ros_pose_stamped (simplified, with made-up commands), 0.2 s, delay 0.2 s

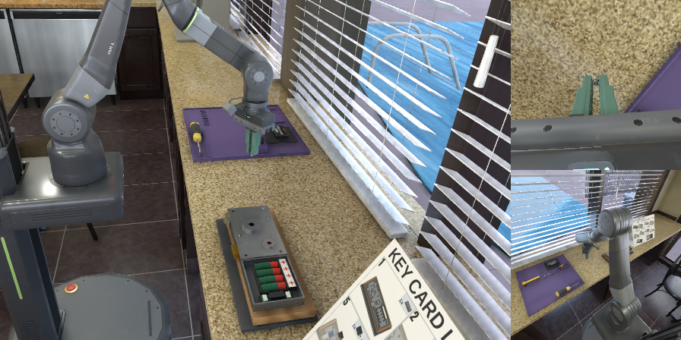R 536 -93 970, 0 1 -100, -53 85 1, 8. Base. Camera 261 -1140 1544, 23 83 -51, 97 -24 5
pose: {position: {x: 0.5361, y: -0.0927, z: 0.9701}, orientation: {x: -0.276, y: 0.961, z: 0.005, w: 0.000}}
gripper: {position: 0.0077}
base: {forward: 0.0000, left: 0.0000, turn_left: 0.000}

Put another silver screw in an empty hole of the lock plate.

pose: {position: {x: 0.5124, y: -0.1795, z: 0.9709}, orientation: {x: -0.420, y: 0.907, z: 0.002, w: -0.002}}
gripper: {position: 0.0000}
base: {forward: -0.0001, left: 0.0000, turn_left: 0.000}
